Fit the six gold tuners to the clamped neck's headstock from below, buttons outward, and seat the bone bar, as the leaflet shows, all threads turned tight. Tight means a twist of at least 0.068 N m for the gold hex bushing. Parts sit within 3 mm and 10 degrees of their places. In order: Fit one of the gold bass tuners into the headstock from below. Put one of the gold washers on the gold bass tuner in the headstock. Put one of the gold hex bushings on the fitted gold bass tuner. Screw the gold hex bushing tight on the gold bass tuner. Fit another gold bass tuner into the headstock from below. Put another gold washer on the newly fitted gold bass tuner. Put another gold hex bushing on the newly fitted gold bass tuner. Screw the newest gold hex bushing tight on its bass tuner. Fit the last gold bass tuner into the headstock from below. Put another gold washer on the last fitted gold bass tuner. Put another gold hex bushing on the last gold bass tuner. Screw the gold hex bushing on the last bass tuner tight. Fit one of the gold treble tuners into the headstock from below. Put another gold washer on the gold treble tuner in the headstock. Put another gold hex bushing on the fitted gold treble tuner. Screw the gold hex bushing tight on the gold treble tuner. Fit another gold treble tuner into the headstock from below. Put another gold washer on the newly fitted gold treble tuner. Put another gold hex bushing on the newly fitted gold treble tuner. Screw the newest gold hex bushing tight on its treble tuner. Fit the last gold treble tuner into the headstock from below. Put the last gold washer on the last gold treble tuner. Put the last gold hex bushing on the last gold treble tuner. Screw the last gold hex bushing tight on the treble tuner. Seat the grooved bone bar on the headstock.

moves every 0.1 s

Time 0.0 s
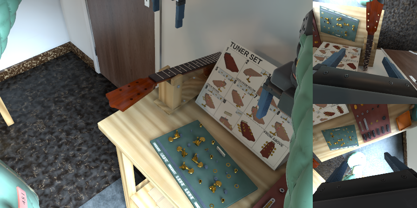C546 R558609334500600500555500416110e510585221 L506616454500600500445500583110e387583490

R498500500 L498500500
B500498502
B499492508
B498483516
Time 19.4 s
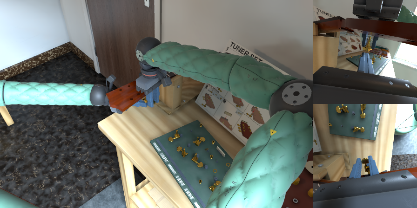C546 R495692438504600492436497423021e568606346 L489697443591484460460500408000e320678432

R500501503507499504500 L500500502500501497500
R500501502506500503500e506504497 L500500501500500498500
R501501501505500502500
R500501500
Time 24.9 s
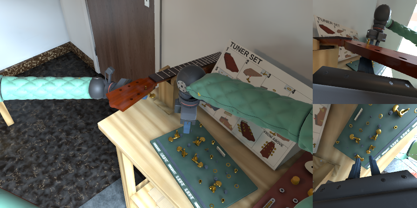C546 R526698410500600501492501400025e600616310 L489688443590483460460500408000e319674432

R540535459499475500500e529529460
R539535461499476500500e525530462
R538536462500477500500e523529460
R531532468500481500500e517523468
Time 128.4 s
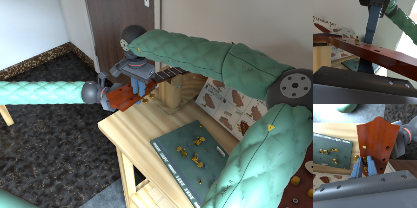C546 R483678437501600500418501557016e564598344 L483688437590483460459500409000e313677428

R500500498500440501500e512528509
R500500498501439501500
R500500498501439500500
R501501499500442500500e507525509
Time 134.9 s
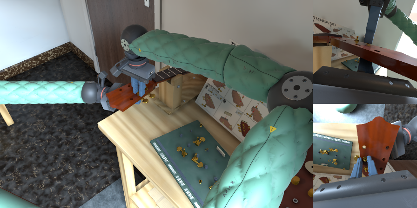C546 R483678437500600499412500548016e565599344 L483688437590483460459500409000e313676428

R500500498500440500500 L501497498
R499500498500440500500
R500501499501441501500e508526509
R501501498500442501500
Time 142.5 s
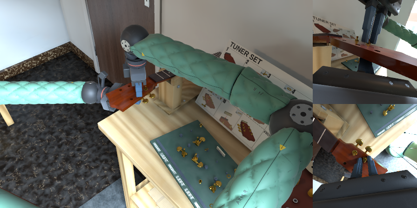C546 R483678437500600500524500403016e574623350 L483688437590483460459500409000e313676428

R501500499500442500500
R501500499501442500500
R500500498500443500500
R500501498500441500500e499515506
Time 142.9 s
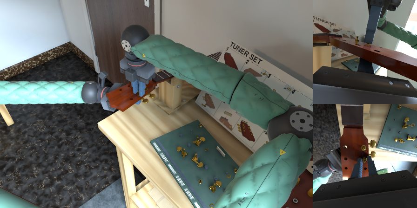C546 R483678437500600500582500443016e576631351 L483688437590483460459500409000e313676428

R500500498500442500500 L500497498
R500500498500450500500
R501500498500472500500
L501497499
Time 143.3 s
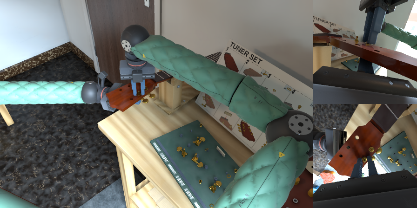C546 R483678437500600500600500506016e576634352 L483688437590483460459500409000e313676428

R500500499
R500500499500500500500
hold
R500500498
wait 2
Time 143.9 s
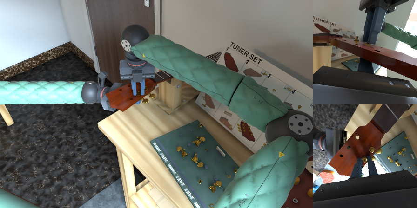C546 R483678437500600500600500506016e576635352 L483688437590483460459500409000e313676428

hold
R500500498
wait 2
R500500499500500500484
hold
L501496498
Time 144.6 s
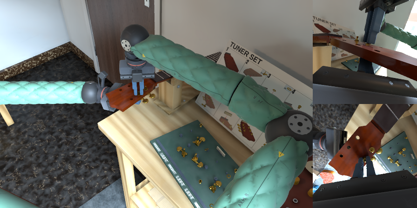C546 R482678437500600499600500506010e576634353 L483688437590483460459500409000e313676428

hold
R500500498501501500500
R500500498501518500500
R500501498500540500500e498493500
R500501498500553500500 L500497498
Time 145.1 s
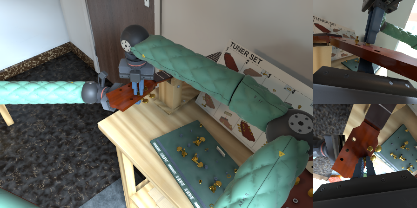C546 R483678437500600500598500480009e576633352 L483688437590483460459500409000e313676428

R500501498500556500500
R500501498500556500500e496489499
R500501498500556500500
R500501498500556500500
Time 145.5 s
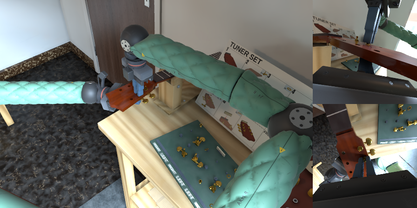C546 R483678437500600500554500416009e575627351 L483688437590483460459500409000e313676428

R500501498500557500500e496487499
R500501498500556500500 L501497499
R500501498500555500500
R500501498500555500500e494487499
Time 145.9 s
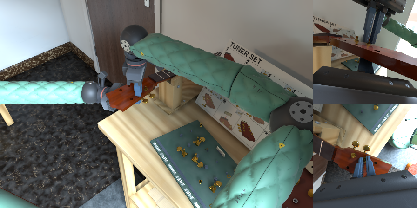C546 R483678437500600500476500403009e573620349 L483688437590483460459500409000e313676428

R500501498500556500500
R500501498500557500500e492483498
R500501498500556500500
R500501498500556500500
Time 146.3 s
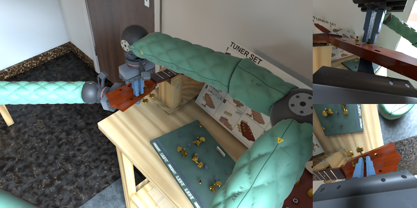C546 R482678437500600500419500441009e571613347 L483688437590483460459500409000e313676428

R500501498500556500500 L501496498
R500501498500556500500e489481499
R501501498500557500500
R501501498500557499500
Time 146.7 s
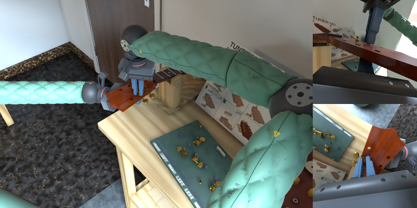C546 R482678437500600500404500528009e568604345 L483688437590483460459500409000e313676428

R501501498500556499500 L500497499
R500501498499556500500e484480499
R500501498500557500500 L501497498
R500501498500556500500
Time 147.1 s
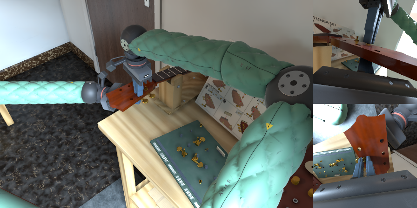C546 R482678437500600500454500589009e562594343 L483688437590483460459500409000e313676428

R501501498500555500500
R501501498499556500500e478478499
R501501498499556499500
R500501498500539499500
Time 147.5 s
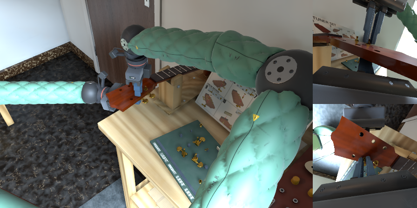C546 R482678437499600500531501595009e554584340 L483688437590483460459500409000e313676428

R500501498500516499500
R501501498500503500500
hold
R500500498500500500500
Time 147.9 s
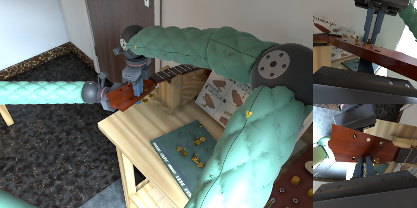C546 R482678437500600500545500589009e552581340 L483688437590483460459500409000e313676428

hold
hold
hold
R500500498500500500500
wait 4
R500501498500477501510
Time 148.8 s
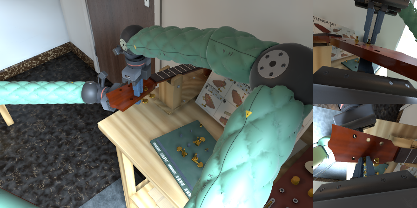C546 R482678437500600500546500589009e552581340 L483688437590483460459500409000e313676428

R500501498500455501507
R501501498500443501500
R500501498500440500500
R501500498500440500500e516530511
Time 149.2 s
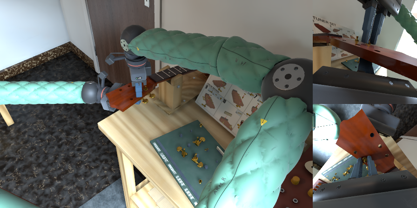C546 R483678437500600499474501597016e561592342 L483688437590483460459500409000e313676428

R500500498500440500500
R500500499501440500500
R500501499501439501500e512529510
R501500498500438501500
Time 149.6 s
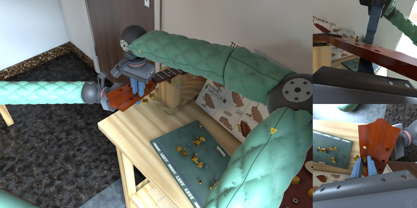C546 R482678437500600500410500543016e567602345 L483688437590483460459500409000e313676428

R500500498500439500500
R501501499500440500500
R501501499500442500500e505523509
R501500498500442500500
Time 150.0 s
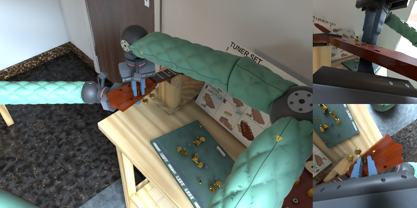C546 R483678437500600499408500460016e571612347 L483688437590483460459500409000e313676428

R500499498501442500500
R500501498500442500500e504523508
R500501499500442500500 L501496499
R500500499500442500500
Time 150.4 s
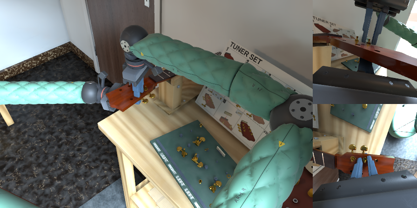C546 R483678437501600500468500405016e573620349 L483688437590483460459500409000e313676428

R500500498500442501500e502520507
R500500498500442500500
R500500498500442500500 L500497498
R500501498500442500500e501518506 L500497498
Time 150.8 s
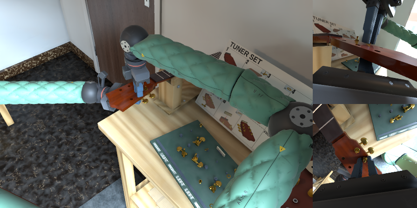C546 R482678437500600500548500412016e575627351 L483688437590483460459500409000e313676428

R501500499500441500500
R501500498500442500500
R500500498500443500500e499516506
R500501498500448500500
